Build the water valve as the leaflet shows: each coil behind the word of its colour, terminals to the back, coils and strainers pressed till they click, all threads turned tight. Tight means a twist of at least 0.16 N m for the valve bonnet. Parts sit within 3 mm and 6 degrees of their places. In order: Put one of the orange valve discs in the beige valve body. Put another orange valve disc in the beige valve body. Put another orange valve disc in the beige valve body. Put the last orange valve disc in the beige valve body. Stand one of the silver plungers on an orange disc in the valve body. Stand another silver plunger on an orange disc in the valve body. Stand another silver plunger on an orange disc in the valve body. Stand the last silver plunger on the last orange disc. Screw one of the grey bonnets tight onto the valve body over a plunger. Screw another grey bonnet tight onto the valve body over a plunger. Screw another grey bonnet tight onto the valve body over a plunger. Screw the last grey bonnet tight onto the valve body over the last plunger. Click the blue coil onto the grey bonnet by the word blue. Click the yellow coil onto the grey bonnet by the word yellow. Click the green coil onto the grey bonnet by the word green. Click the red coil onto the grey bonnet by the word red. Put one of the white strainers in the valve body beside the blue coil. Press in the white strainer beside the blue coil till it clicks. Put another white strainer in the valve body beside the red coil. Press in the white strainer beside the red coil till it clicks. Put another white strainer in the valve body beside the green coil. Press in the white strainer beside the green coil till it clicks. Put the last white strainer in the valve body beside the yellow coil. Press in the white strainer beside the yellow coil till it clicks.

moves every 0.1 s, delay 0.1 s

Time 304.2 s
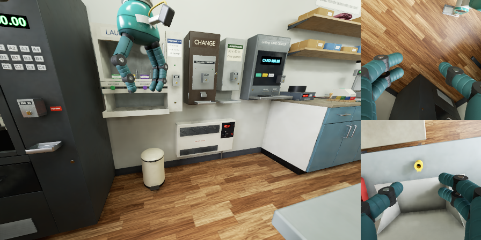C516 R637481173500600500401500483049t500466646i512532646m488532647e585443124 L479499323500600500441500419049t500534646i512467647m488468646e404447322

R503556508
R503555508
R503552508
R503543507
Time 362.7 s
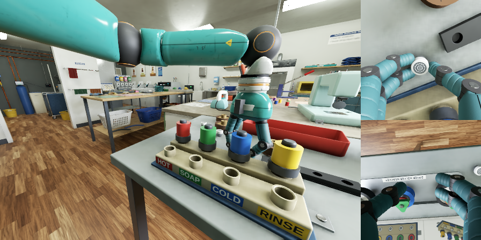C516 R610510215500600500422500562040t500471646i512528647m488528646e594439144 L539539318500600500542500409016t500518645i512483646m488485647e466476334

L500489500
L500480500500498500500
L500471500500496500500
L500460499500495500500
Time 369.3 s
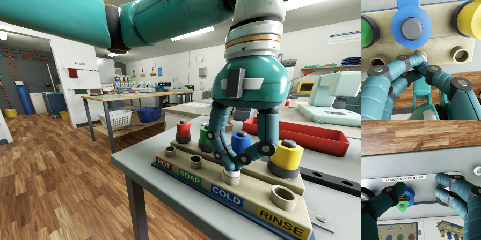C516 R610511215500600500422500562040t500471646i512528647m488528646e594439144 L521528292500600500570500429000t500503644i512496646m488497646e460468336

L500509499t500483489i500513493m500515492
L501511499t500481487i500515492m500517491
L501512499t500480487i500516492m500518491
L501512499t500480487
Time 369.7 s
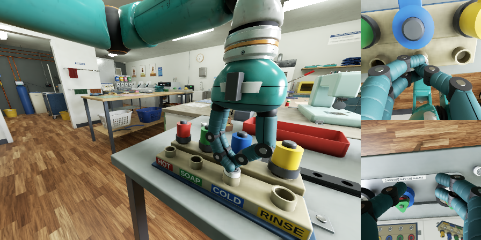C516 R610511215500600500422500562040t500471646i512528647m488528646e594439144 L521529292500600501570500429000t500500643i512497644m488498645e460469336

hold
hold
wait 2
L501505499
L501499499t500481487i500515492m500517491
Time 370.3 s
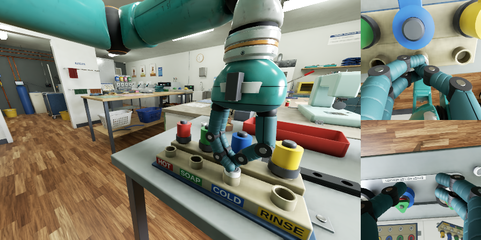C516 R610511215500600500422500562040t500471646i512528647m488528646e594439144 L521529293500600501570500429000t500500643i512497644m488498644e460469336

L501494498t500491494i500506496m500507496
L501488499t500512501i500489501m500489501
L500478500500501500500t500527503i500477502m500476502
L500470502500502500500t500527503i500477502m500476502
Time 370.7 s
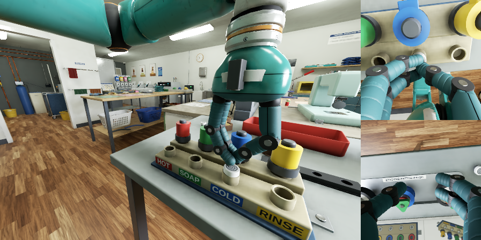C516 R610510215500600500422500562040t500471646i512528647m488528646e594439144 L521525292500600500570500429000t500505643i512493644m488494645e460467336

L501462510500504500500
L501458521500505500500
L502466537500504500500
L503479551500504500500
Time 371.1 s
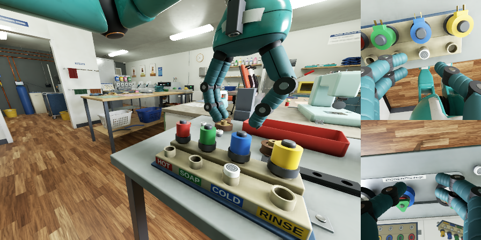C516 R610510215500600500422500562040t500471646i512528647m488528646e593439144 L521508298500600500566500425038t500528646i512473646m488473647e457459335

L504491559500505500500e483497502
L504498562500505500500
L504501562501504500500
L504501562501504500500
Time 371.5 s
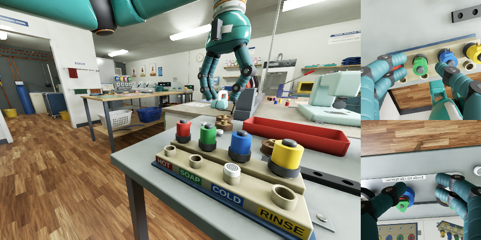C516 R610510215500600500422500562040t500471646i512528647m488528646e594439144 L523504324500600499561499420039t500529646i512472646m488472647e450457336

L504501561501505500500
L504501561501505500500
L504502561501505500500
L504503560501505500500
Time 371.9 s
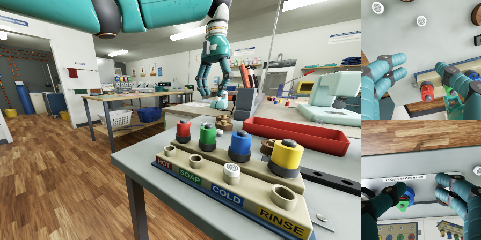C516 R610510215500600500422500562040t500471646i512528647m488528646e594439144 L525504351500600499555499417039t500529646i512472646m488472647e452459336

L504507557501504500500
L505513552502504499500
L504526542502505500500
L503540531501505500500
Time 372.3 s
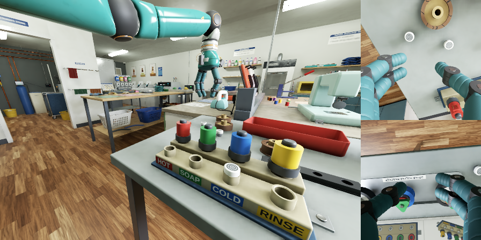C516 R610510215500600500422500562040t500471646i512528647m488528646e594439144 L526506372500600499551499414039t500529646i512472646m488472647e463461335

L502545518501504500500
L501540507502504500500
L501529501501504500500
L501519499500504500500
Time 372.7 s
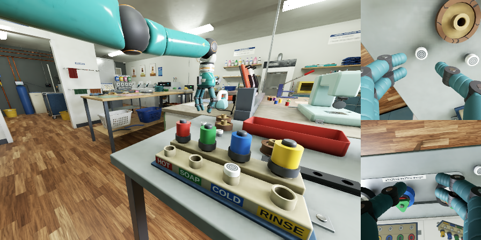C516 R610510215500600500422500562040t500471646i512528647m488528646e594439144 L527525381500600500544500410039t500529646i512472646m488472647e469469333

L501510499
hold
L500501500
hold
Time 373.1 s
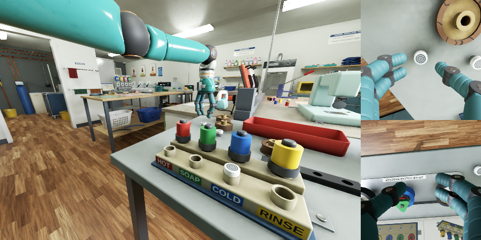C516 R610510215500600500422500562040t500471646i512528647m488528646e594439144 L527529381500600500541500409039t500529646i512472646m488472647e469472333

hold
L500504499
L499509498
L498514498
L498516498
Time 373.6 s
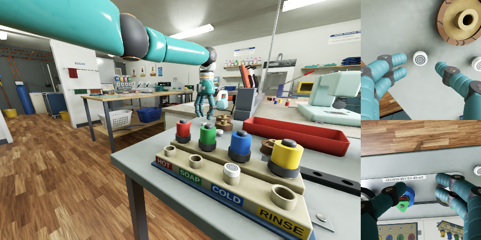C516 R610510215500600500422500562040t500471646i512528647m488528646e594439144 L527531380500600500542500409039t500529646i512472646m488472647e469473334

L499516498
L500513499t500498500i500501500m500502500
L500510499t500496499i500503500m500504499
L500507500t500499500i500501500m500502500
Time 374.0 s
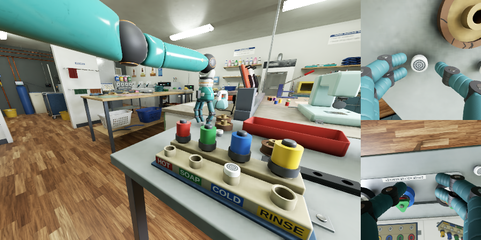C516 R610510215500600500422500562040t500471646i512528647m488528646e594439144 L527537379500600500541500409038t500528646i512473646m488473647e467476334

L500504500t500495499i500503500m500504499
Lt500485495i500511497m500512497
Lt500498500i500501500m500501500
Lt500503502i500499501
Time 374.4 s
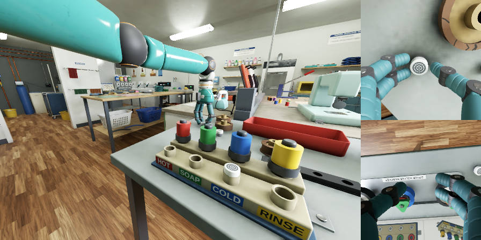C516 R610510215500600500422500562040t500471646i512528647m488528646e594439144 L527539379500600500541500409021t500518643i512479645m488481645e467477334

Lt500507503
hold
Lt500495500i500505500m500504500
hold
Lt500494500i500505500m500505500
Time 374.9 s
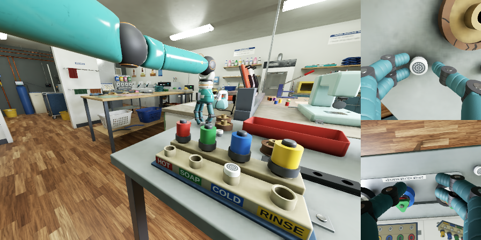C516 R610510215500600500422500562040t500471646i512528647m488528646e594439144 L527539379500600500541500409029t500523646i512477647m488477646e467477334

Lt500495500i500505500m500504500
Lt500495500i500505500m500504500
Lt500499500i500501500m500505500
Lt500498499i500502499m500501500
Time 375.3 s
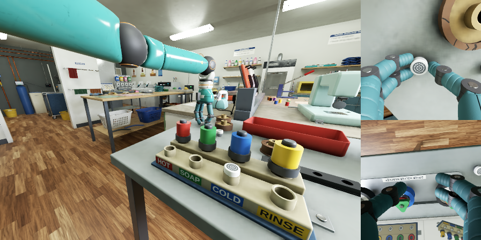C516 R610510215500600500422500562040t500471646i512528647m488528646e594439144 L527539379500600500541500409018t500517646i512482647m488482647e467477334

Lt500495498i500504498m500502499
Lt500491497i500507498m500503498
Lt500493498i500505499
L500498500
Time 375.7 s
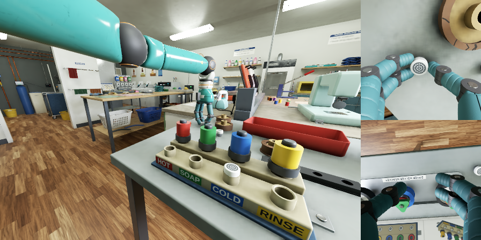C516 R610510215500600500422500562040t500471646i512528647m488528646e594439144 L527539379500600500541500409017t500517646i512482647m488483646e467477334

L500493500
L500484500i500506498
L501475500500498500500
L500465500500496500500
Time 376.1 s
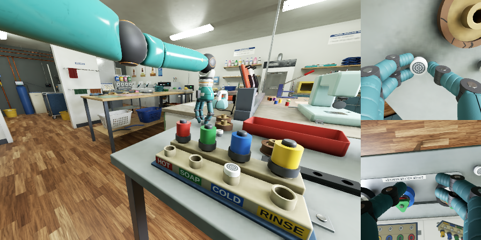C516 R610510215500600500422500562040t500471646i512528647m488528646e594439144 L527537379500600500541500409016t500516646i512482647m488483646e467475334

L500454499500496500500
L496448492500495500500
L491449481500495500500
L485459469500495500500
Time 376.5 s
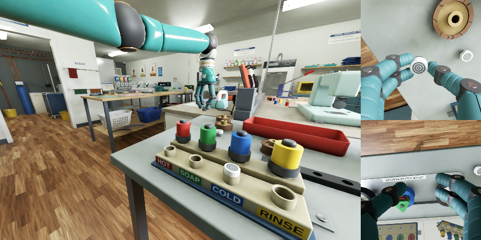C516 R610510215500600500422500562040t500471646i512528647m488528646e594439144 L526517378500600500547500412016t500516646i512482647m488483646e465466334

L480476459499496500500
L477490453499496500500t500493497i500507498m500505499
L475497448499495500500t500492497
L474499445499495500500e459492498
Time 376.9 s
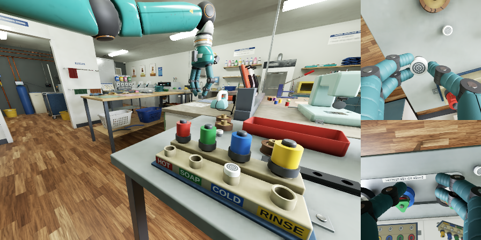C516 R610510215500600500422500562040t500471646i512528647m488528646e594439144 L518505362500600501553500415016t500516646i512482647m488483646e448460337

L473500443499495501500e463492496
L473500443498495500500e467491494
L473502443498495500500
L474505445499495500500
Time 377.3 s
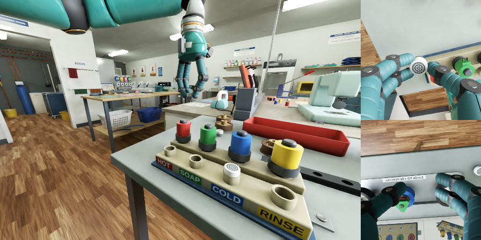C516 R610510215500600500422500562040t500471646i512528647m488528646e594439144 L506504338500600501559501419016t500516646i512482647m488483646e431457335

L476514449499495501500
L480522457498495501500
L487528472498495500500
L493528485499495500500
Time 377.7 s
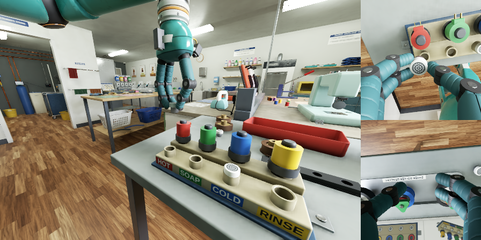C516 R610511215500600500422500562040t500471646i512528647m488528646e594439144 L495510317500600501565501424016t500516646i512482647m488483646e422455333

L497522493499496500500
L500515497499497500500
hold
L500502500
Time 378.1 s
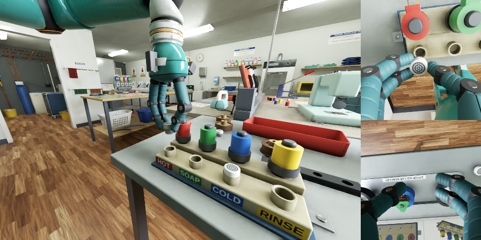C516 R610510215500600500422500562040t500471646i512528647m488528646e594439144 L494519312500600500570500428016t500516646i512482647m488483646e421458333

hold
hold
L500506500
L499513499
L500515499
